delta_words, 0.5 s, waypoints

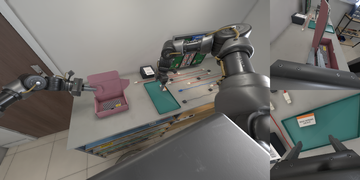R 191 518 502, 0 100 -1, 24 -1 -97, 90. L -268 446 395, 85 47 24, 27 0 -96, 6. Base. Camera 605, 0 76 65, 100 0 0

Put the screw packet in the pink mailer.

R right 59 down 10 away 34 cw 1 L right 0 close 5 B500500500
